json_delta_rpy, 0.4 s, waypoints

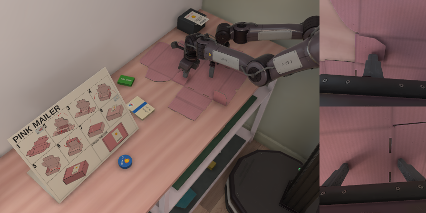R 504 -70 15, 0 0 -100, 0 -100 0, 110. L 599 70 29, 14 1 -99, 0 -100 -1, 0. Base. Camera 108 1020 1076, 36 -53 -77, -83 -56 0

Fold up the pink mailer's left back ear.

{"right": {"position": {"x": 0.0, "y": 0.1, "z": -8.0}, "rotation": {"roll": -0.1, "pitch": 0.1, "yaw": 0.0}}, "left": {"position": {"x": 0.0, "y": 0.0, "z": -12.0}, "rotation": {"roll": -0.1, "pitch": 0.0, "yaw": -0.1}}, "base": {"forward": -0.5, "left": -0.3, "turn_left": 0.0}}
